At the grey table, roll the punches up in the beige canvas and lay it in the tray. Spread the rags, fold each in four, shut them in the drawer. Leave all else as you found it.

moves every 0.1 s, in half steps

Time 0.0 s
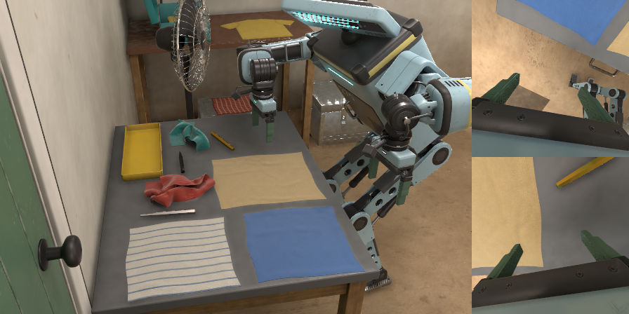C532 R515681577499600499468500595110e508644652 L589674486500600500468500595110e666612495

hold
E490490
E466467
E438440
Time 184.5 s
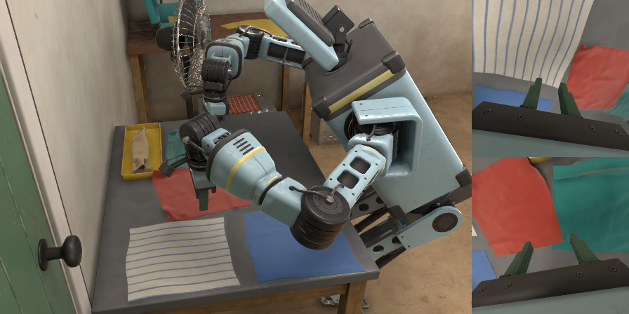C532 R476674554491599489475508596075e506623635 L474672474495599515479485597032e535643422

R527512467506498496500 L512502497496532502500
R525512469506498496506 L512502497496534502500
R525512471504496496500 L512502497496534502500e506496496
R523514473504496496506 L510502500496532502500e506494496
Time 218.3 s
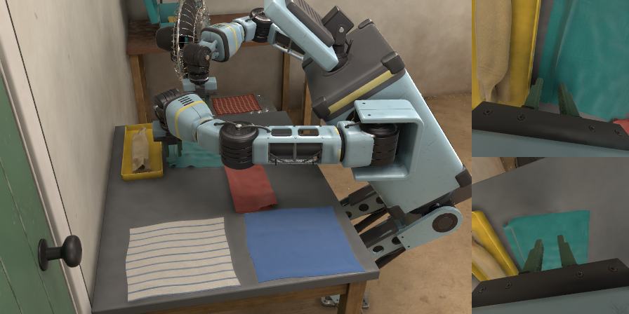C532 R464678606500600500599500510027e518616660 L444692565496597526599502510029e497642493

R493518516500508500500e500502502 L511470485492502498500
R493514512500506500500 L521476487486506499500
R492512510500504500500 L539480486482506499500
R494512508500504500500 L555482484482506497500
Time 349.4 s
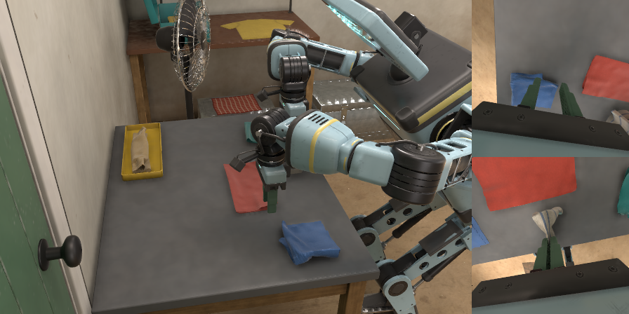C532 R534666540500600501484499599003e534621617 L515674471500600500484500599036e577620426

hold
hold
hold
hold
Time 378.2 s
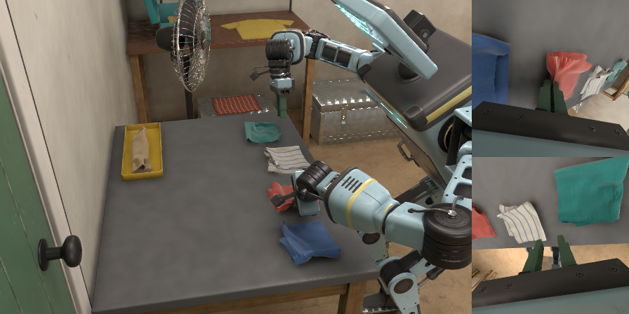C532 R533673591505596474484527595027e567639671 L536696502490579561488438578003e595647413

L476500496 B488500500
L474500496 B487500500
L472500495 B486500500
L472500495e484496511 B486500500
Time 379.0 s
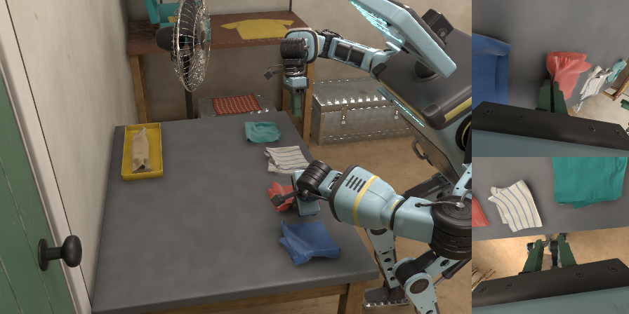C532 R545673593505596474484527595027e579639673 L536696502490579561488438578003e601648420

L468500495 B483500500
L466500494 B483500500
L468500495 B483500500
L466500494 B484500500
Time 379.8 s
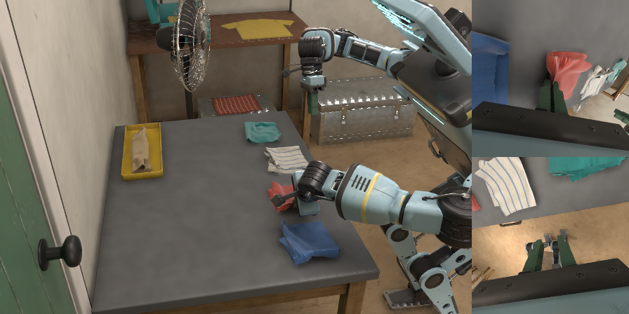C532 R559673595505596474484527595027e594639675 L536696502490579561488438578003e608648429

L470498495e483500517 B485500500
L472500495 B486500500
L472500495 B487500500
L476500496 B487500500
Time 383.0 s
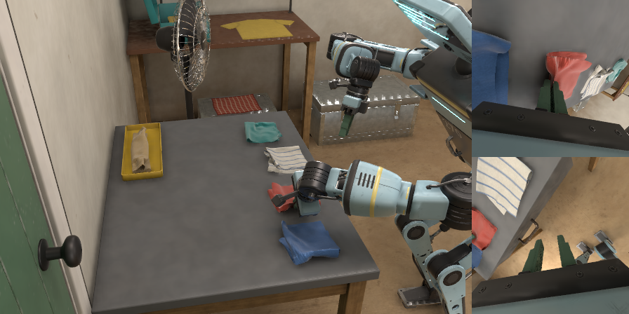C532 R580681570473594479546531583027e591638658 L536696502490579561487438578003e614650442

R507518461497530506500
R507518461497530506500
R507520459495530507500
R506522454491530507500e475508441
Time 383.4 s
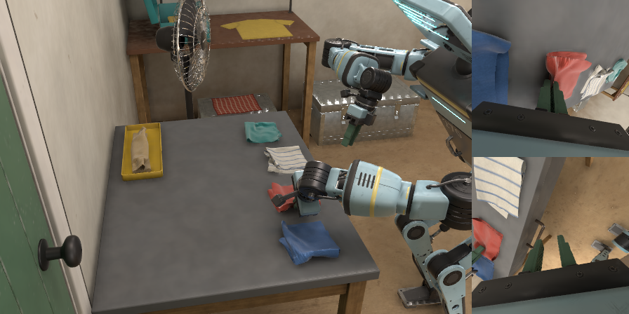C532 R581684562466593483561535571027e585640645 L536696502490579561487438578003e614650442

R504526454488530508500
R500528453488530508500
R500530453488530508500
R498532453488532508500
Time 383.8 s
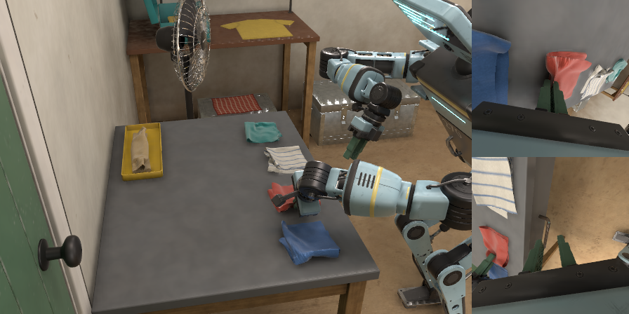C532 R582691550456589485574545550027e580644631 L536696502490579561487438578003e614650442

R495534455488532508500
R495536459488530508500
R491534466488530508500
R489536472488528508500
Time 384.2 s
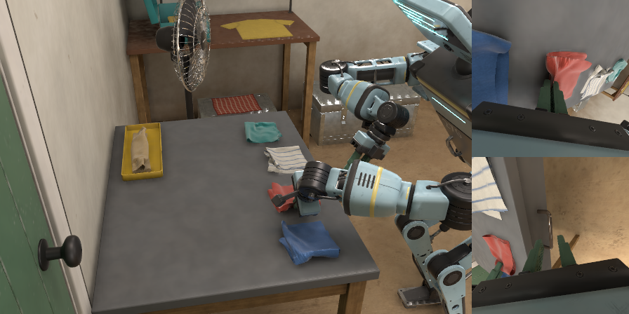C532 R581698542448585489580552530027e579651618 L536696502490579561487438578003e614650442

R486538477491518507500
R481538483495510503500
R476538486496506501500
R474538487496504501500
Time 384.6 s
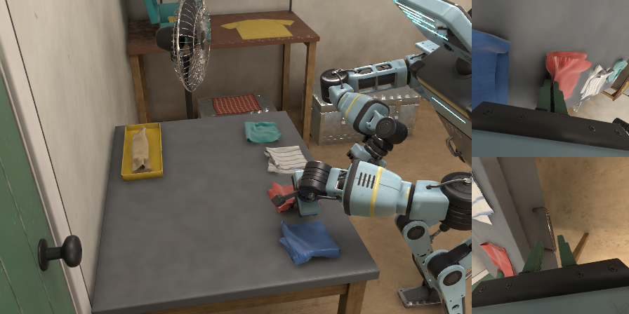C532 R576708537444582491581557515027e580657614 L536696502490579561487438578003e614650442

R483524493
R494508497
hold
hold
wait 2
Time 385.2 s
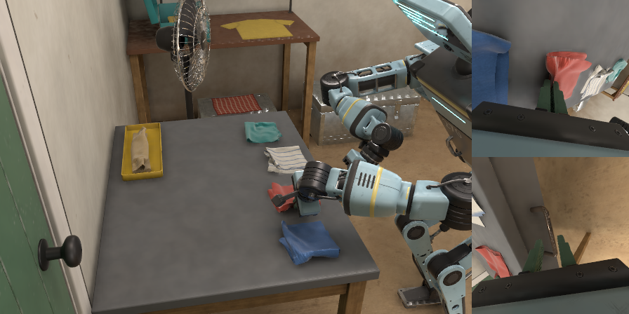C532 R574711536443582490581557514027e580659614 L536696502490579561487438578003e614650442

R500498502
hold
hold
hold
R492514499500502500500
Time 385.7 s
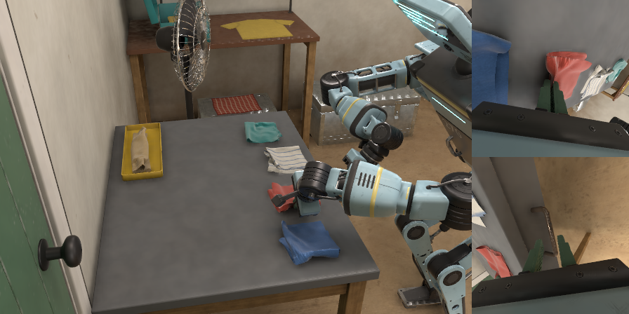C532 R574710536443582490581557514027e580659614 L536696502490579561487438578003e614650442

R482528497
R479534494
R479532494
R480532497
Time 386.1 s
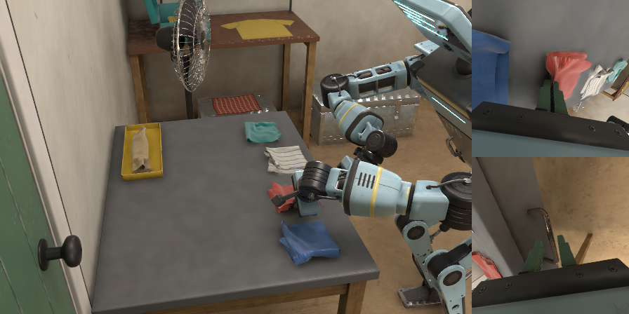C532 R570717535443582491581557513027e581662614 L536696502490579561487438578003e614650442

R482530497e502506500
R488518498
hold
R500500500
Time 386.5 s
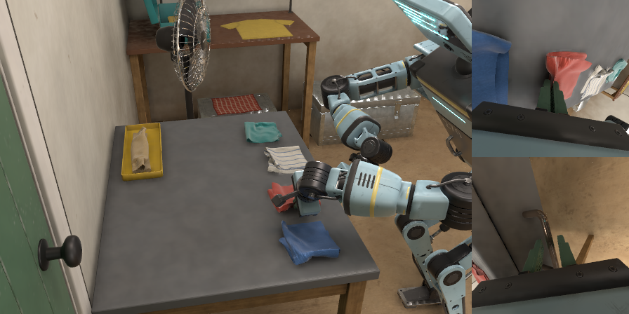C532 R567721535443582491581557513027e581663614 L536696502490579561487438578003e614650442

hold
R500500500500500500473
R500500500
hold
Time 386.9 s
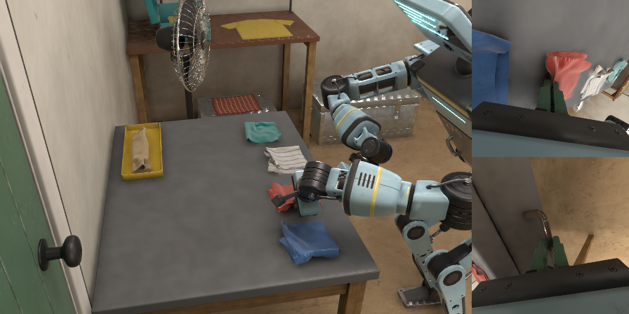C532 R567721535443582491581557513012e581663614 L536696502490579561487438578003e614650442

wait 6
R502500500
R506500501
R510500502
R514500502
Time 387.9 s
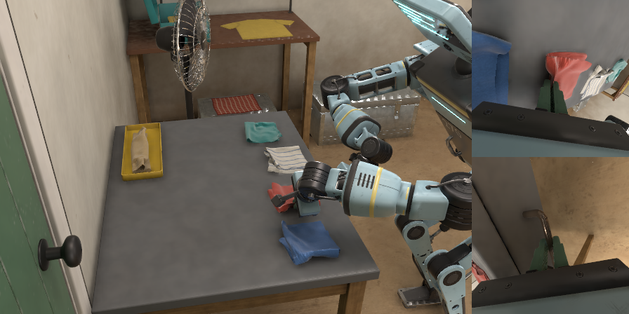C532 R567721535443582491581557513012e581663614 L536696502490579561487438578003e614650442

R520500503
R526500504
R532500505
R536498506
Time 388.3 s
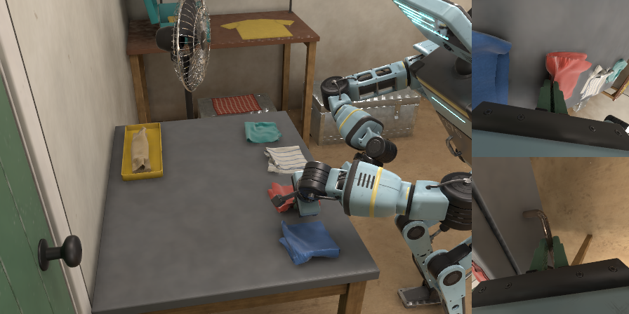C532 R571721535443582491581558513012e581664614 L536696502490579561487438578003e614650442

R537498506
R539498507
R541498507
R543498507
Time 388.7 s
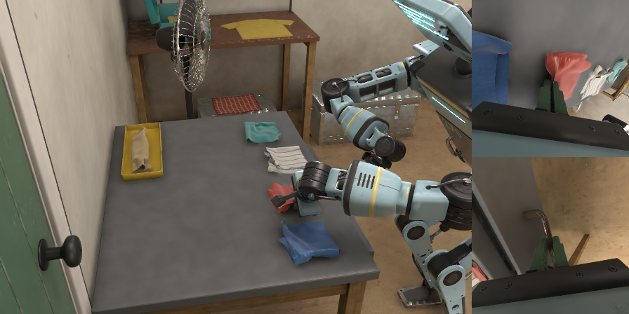C532 R578721536443582491580558513012e582665613 L536696502490579561487438578003e614650442

R545498508
R547498508
R549498508
R549498508
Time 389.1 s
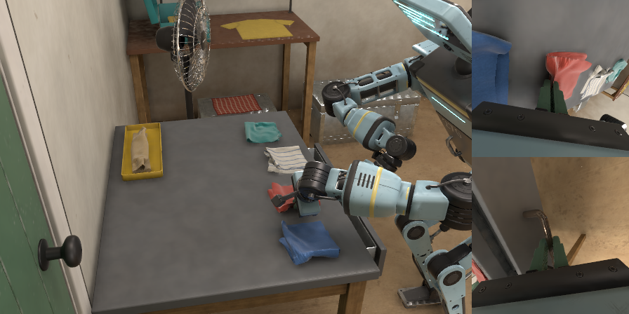C532 R586721538443581491580558513012e582668611 L536696502490579561487438578003e614650442

R549498508
R549498508
R549496508
R549496508
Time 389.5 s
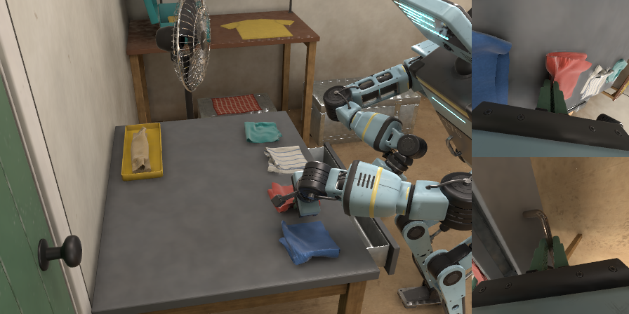C532 R596721539443581491580558513012e584670608 L536696502490579561487438578003e614650442

R547496508
R545496510
R545496510
R545496510
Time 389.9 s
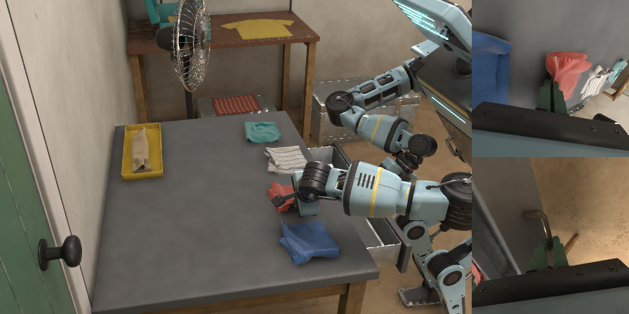C532 R604721541443581491580558513012e585673604 L536696502490579561487438578003e614650442

R541496507
R539496509
R537496508
R533496508
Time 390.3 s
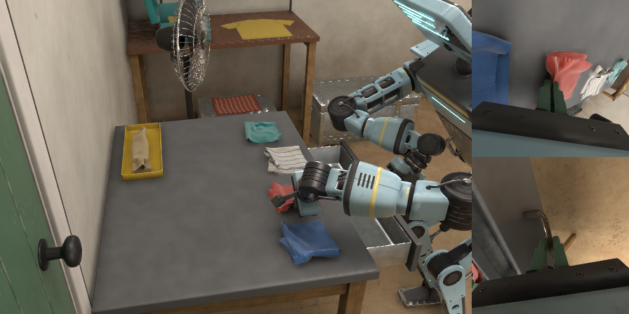C532 R611722542443581491580558513012e587676601 L536696502490579561487438578003e614650442

R531496507
R529496507
R527496507
R525496506
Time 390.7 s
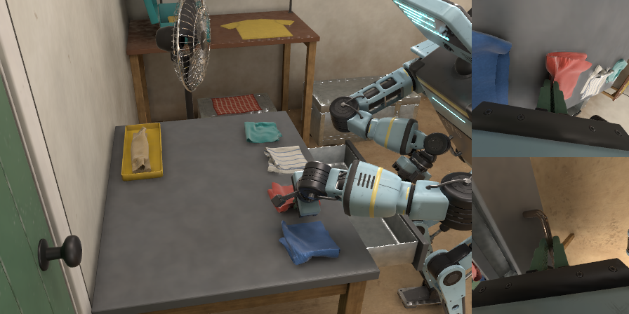C532 R615722542443581491580558513012e587675597 L536696502490579561487438578003e614650442

R521496506
R519494505
R515494505
R513494504
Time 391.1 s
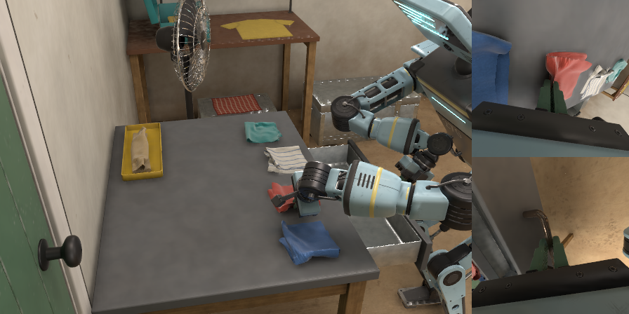C532 R618722543443582491580558513012e587673593 L536696502490579561487438578003e614650442

hold
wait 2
R500500500500500500500
hold
hold
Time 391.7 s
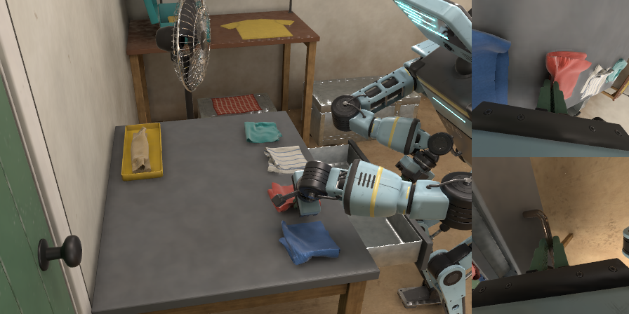C532 R618722543443582491580558513012e587672593 L536696502490579561487438578003e614650442

hold
R504498503500500500510
R508494503498500498515e499492496 L500498500
Re495484493
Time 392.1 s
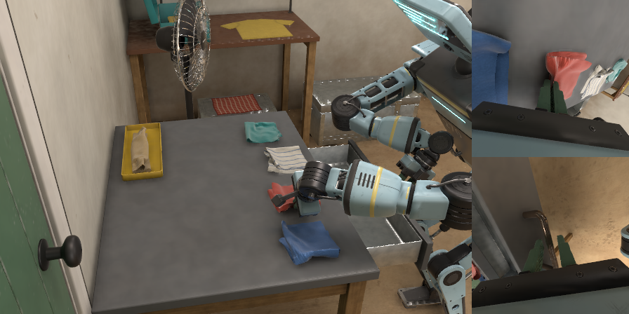C532 R619721543444582490581557513027e587672593 L536696502490579561487438578003e614650442

R502496500501500496500e493478495 L500496500
R504490503503500484500e487468508 L500494502498498500500
R507480505505500472500e480456523 L499492504494498499500
R509470510506500466500e478448533 L499490506492500499500
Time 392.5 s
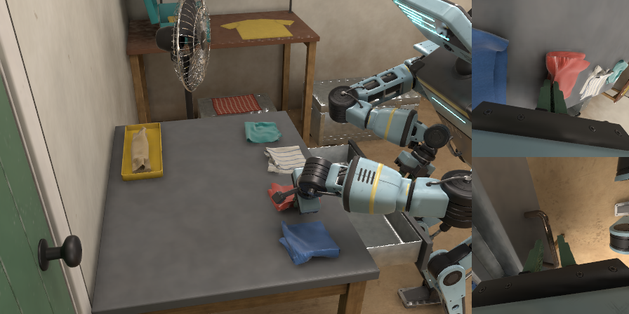C532 R620718544456589492588545514027e584665594 L536694502490581558486441579003e614648443

R506462511506500466503e479442539 L499488508492500499500
R502456512505498468500e480436545 L499482508488500498500
R498454514505498468500e483438552 L498478510484500497500
R495450517505498468500e488454561 L498474514482500497500
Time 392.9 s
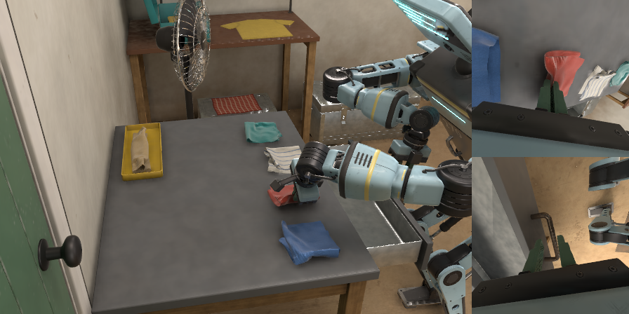C532 R620708547479598496596521517027e579651604 L536691504492586550485449585003e612644446

R490448521505496468503e495470564 L497470518482500497500
R488454524507496469500 L497466518482500497500
R485462528507496471500 L497468516482500497500
R483470530503486482500 L497470516484500497500
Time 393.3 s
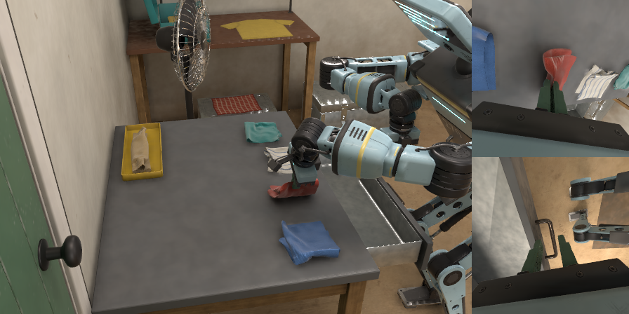C532 R618699552500600500598500520030e579647619 L535684508493592540485460590003e608636452

R476476533501476494500 L498472514486500498500
R465480539502472500500 L500470514488500498500
R456482543500472502503 L500470514488500498500
R450484546500472500500 L500470514486500498500
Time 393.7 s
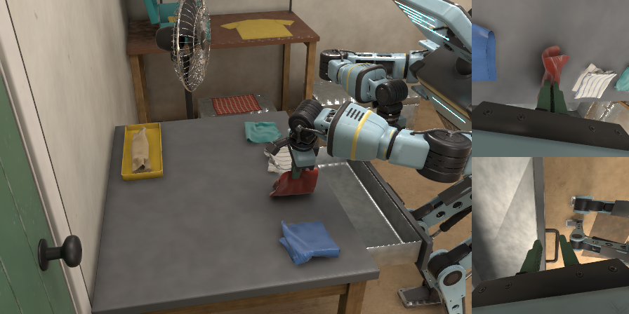C532 R609693561502600500591498541033e580644632 L535677511495596529484470594003e606631458

R441484547500472500500 L499470516486500498500
R438486544500470502500 L500470514486500498500
R436488542500470502500 L500474512488500498500
R435488540500472500500 L502476512488500498500
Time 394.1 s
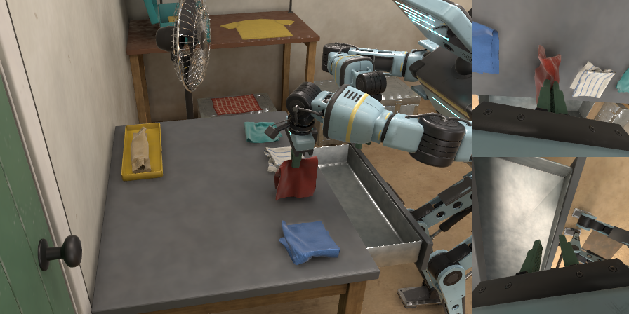C532 R595690571501600500580499560033e585643646 L535671514497598520484480597003e604626466

R433488535500472500504e519490542 L502478512486500498500
R437488528500470502500 L502482512486500498500
R440486518500470502500 L502488511488500498500
R443486511500470502500 L506492511492500499500
